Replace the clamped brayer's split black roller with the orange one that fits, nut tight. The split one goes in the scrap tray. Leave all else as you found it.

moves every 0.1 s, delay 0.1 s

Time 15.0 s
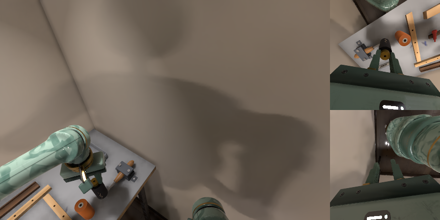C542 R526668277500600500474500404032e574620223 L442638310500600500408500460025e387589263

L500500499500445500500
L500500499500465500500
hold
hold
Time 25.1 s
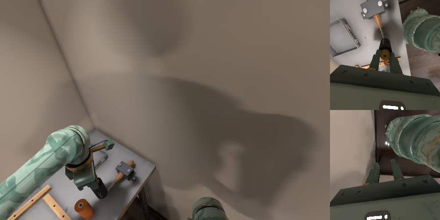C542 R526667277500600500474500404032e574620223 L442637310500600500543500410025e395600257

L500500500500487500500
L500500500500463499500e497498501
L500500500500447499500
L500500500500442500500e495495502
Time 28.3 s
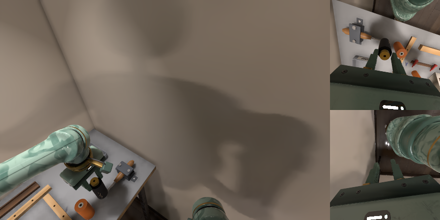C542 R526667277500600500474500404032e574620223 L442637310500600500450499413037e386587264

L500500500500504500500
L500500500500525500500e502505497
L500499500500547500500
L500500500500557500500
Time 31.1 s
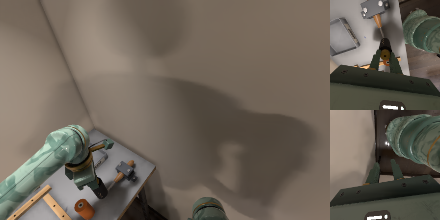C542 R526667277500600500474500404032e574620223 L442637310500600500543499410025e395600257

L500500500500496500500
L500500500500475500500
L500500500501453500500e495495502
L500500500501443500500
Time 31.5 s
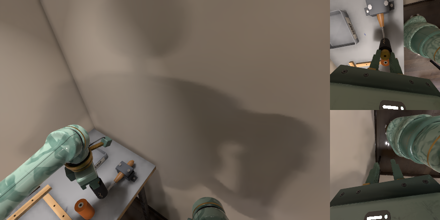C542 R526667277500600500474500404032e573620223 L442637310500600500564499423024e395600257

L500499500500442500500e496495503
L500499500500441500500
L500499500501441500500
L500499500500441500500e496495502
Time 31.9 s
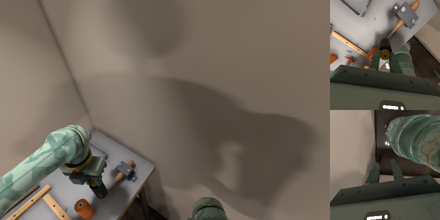C542 R526667277500600500474500404032e573620223 L442637310500600500600500501024e392597258

L499499500500441500500
L499499500500441500500
L499500500500441500500e496495502
L499500500501441500500
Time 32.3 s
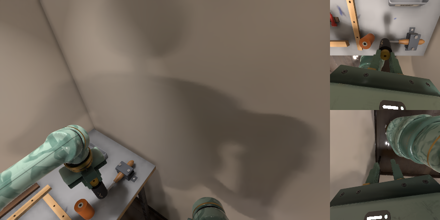C542 R526667277500600500474500404032e573620223 L442637310501600500563500578024e390595260

L499500500501441500500
L499499500500442500500e497496502
L498499500500441500500
L498499499500441500500
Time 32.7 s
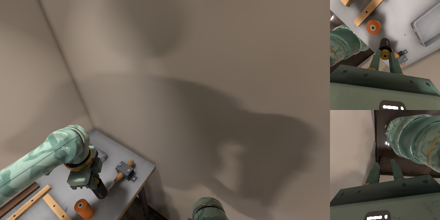C542 R526667276500600500474500404032e573620223 L442637310500600500480500598024e389593261

L498499499500441500500e498496502
L499499499500441500500
L499499499500441500500
L499499499500441500500e497496502
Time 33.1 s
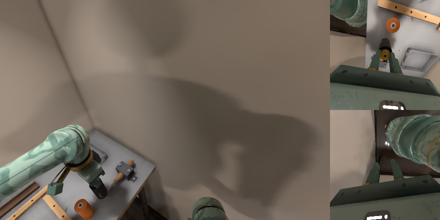C542 R526667276500600500474500404032e573620223 L442637310500600500411500546024e388591262

L499499499500441500500
L499499499500441500500
L499499499500441500500e498496501
L499499499500442500500
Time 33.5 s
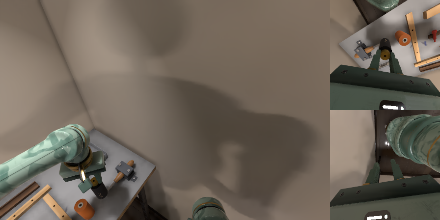C542 R526667276500600500473500404032e573620223 L442637310500600500408500460024e387588263

L500499499501445500500
L500499499501466500500
L500499499500488500500
hold
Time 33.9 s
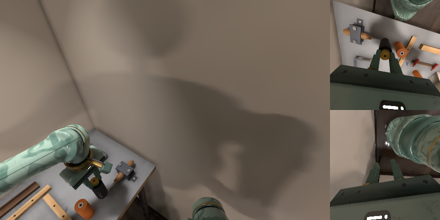C542 R526667276500600500474500404032e574620223 L442637310500600500450500413024e386587264

hold
L500500499500500500512
hold
hold
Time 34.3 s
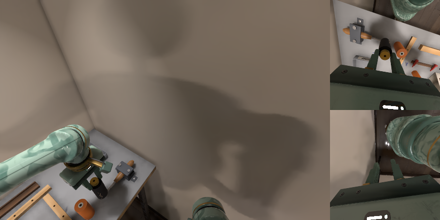C542 R526667277500600500474500404032e574620223 L441637310500600500451500413037e386587264

L500499500
L500499500500504500500
L500499500500525500500e502504498
L500500500500547500500
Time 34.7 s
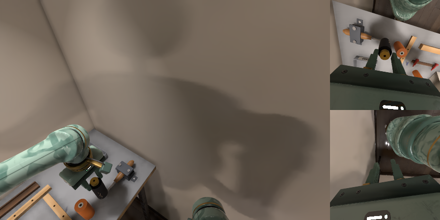C542 R526667277500600500474500404032e574620223 L441637310500600500445500417036e386587264

L500500499500557500500
L500500500500558500500e503505498
L500500500500559501500
L500500499500559501500
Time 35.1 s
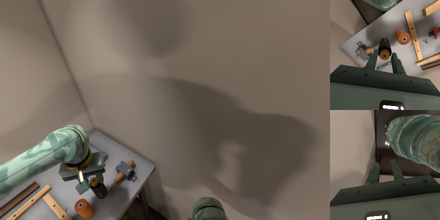C542 R526667277500600500474500404032e574620223 L441637310500600500401500486036e387589262

L500499500500559500500e503505498
L500500500499559500500
L501500499499559501500
L500499500500558501500e504505498
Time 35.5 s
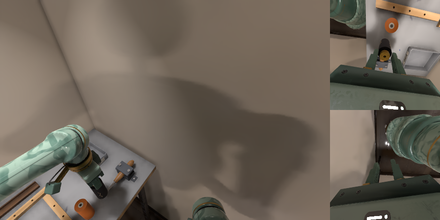C542 R526667277500600500474500404032e574620223 L442637310500600500427500568036e388591262

L500500500500559500500
L500500500500559500500
L500500500500559500500e504506497
L500500500500559500500
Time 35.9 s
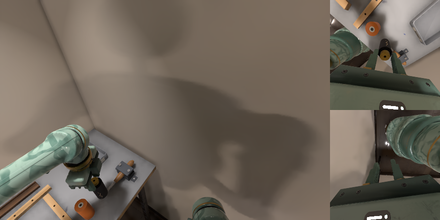C542 R526667277500600500474500404032e574620223 L441637310500600500507500600036e389592261

L500500499500559500500e504506497
L500500499500559501500
L500499500500559501500e505506498
L500499500500558500500
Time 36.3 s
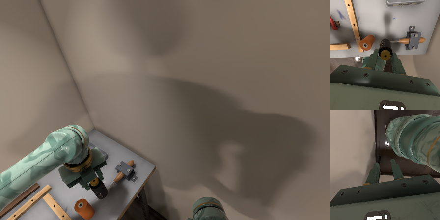C542 R526667277500600500474500404032e574620223 L441637310500600500582500557036e391595260

L501500500500558500500
L501500500500559500500e505507497
L500500500500559500500
L500500499500558500500e506507497
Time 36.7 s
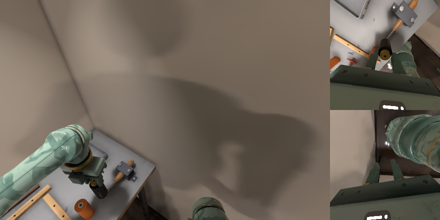C542 R526667277500600500474500404032e574620223 L442637310500600500596500473036e393597259

L500499499500558501500
L500499500500555501464e507506497
L500500500500535500500
hold
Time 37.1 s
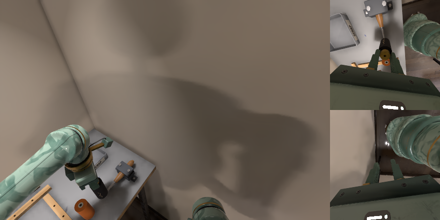C542 R526667277500600500474500404032e574620223 L442637310500600500546500411025e395600257

hold
L500500500500496500500
L500500500500475500500
L500500500500453500500e495495503
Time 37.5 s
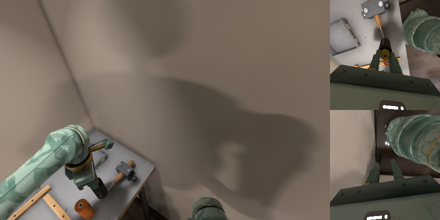C542 R526667277500600500474500404032e574620223 L442637310500600500549500413024e395601257

L500500500500443500500
L500500500500441500500e494494503
L500499500500441499500
L500499500501441500500e495495502
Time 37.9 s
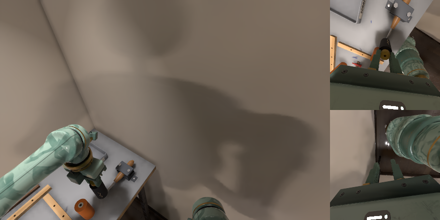C542 R526667277500600500474500404032e573620223 L442637310500600500598500478024e393598259

L500499500501441500500
L500499500501441500500
L499498500500441500500e496494502
L499498500500441500500
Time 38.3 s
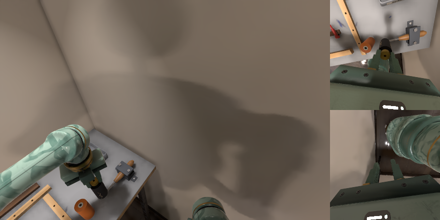C542 R526667277500600500473500404032e573620223 L442637310500600500578500562024e391595260

L499498500501441500500
L499498500501441500500e496494503
L499498500501441500500
L499498500501441500500
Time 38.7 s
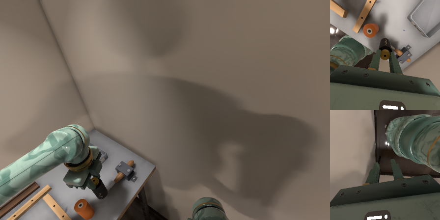C542 R526667276500600500474500404032e573620223 L442637310500600500502500600024e389593261

L499497499500441500500e497495502
L499497499500441500500
L499497499501441500500
L499497499500441500500e496494503
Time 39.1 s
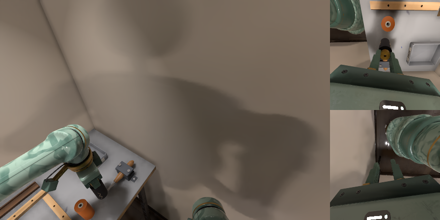C542 R526667276500600500474500404032e574620222 L442637310500600500423500564024e388591262

L499497499500441500500
L499497499500441500500
L499497499500442500500e498495502
L499498499500441500500
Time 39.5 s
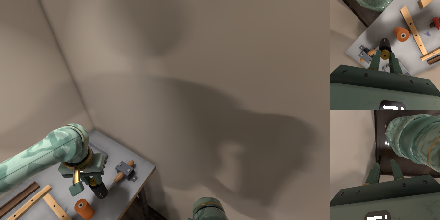C542 R526667277500600500474500404032e573620223 L442636310500600500402500481024e386588263

L500499499500441500500
L500500499500445500500
L500500500500466500500
L500499500500488500500
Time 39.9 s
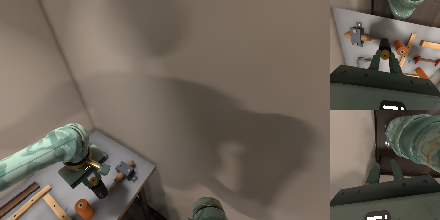C542 R526667277500600500474500404032e574620223 L442636310500600500446500416024e385585264

Le501503499
hold
hold
hold
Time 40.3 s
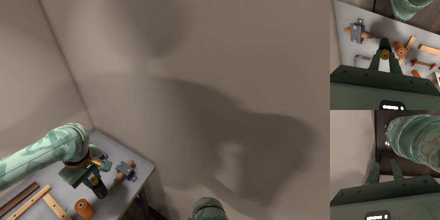C542 R526667277500600500474500404032e574620223 L441635310500600500450500413024e386586264

hold
L500495499
L500490499
L500484500
L498483501500501500500
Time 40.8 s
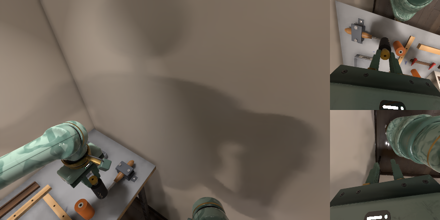C542 R526667277500600500474500404032e574620223 L442633310500600500450500413024e385585265

L485493503500509500500
L471508506500517500500
L465524507500520500500
L466536507500521500500
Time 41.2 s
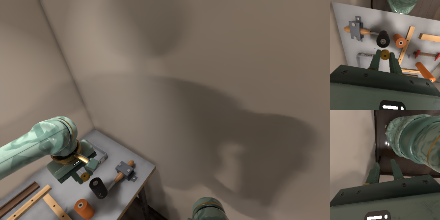C542 R526667277500600500474500404032e574620223 L433632312500600500436500423024e382582263

L469542507500522501500e501517480
L471544506501522501500
L474546505501522500500
L479547505500521500500
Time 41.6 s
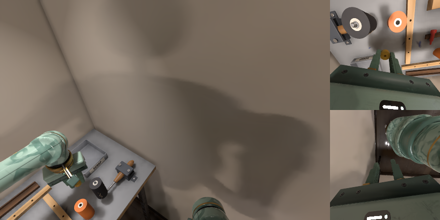C542 R526667277500600500474500404032e573620223 L420651315500600499415500447024e381588254

L488545503500515500500
L495540501501508501500
L500527500
L501516500
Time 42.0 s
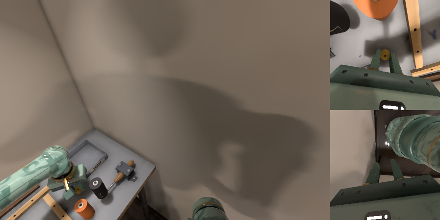C542 R526667276500600500474500404032e574620223 L415669316500600499407499464024e386594252

L501507500
hold
hold
L501500499500500500522
hold
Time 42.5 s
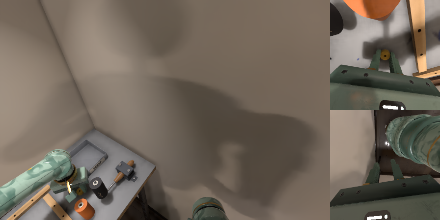C542 R526667277500600500474500404032e574620223 L415672316499600500407499464024e387596252

hold
hold
hold
hold
L500493501
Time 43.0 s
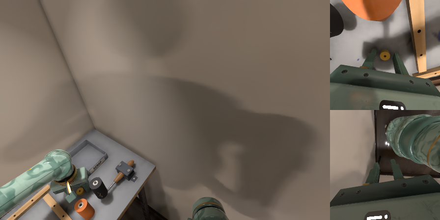C542 R526667277500600500474500404032e574620223 L415672316499600500407499464046e387596252

L500483501
L500468500
L500457500
L500451500
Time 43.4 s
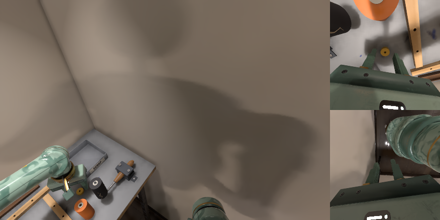C542 R526667276500600500474500404032e574620223 L415665316499600500407500464046e385593252

L502451499499501499507
L510452497499506499500
L521456495499511500512
L531463493500513500500
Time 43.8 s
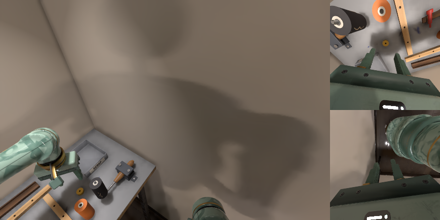C542 R526667277500600500474500404032e574620223 L417644316500600500405500468053e379584254

L538469492500514500506
L543477490499514500500
L544488490499513500500e517507521
L532513493499510500500
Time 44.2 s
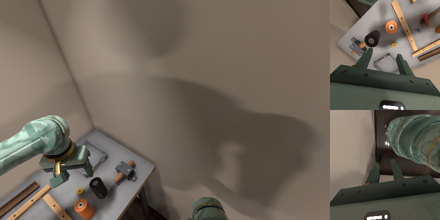C542 R526667277500600500474500404032e574620223 L432630312500600501401500487066e381581261

L516534496500507500500
L506540498
L501535499500501499503
L500524500
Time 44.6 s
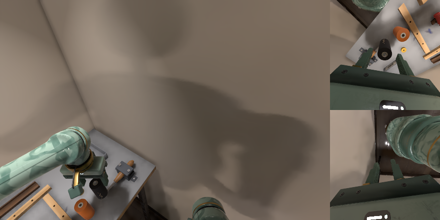C542 R526667277500600500474500404032e574620223 L442641310499600500400499499066e387590262

L500514500
hold
L499501500
hold
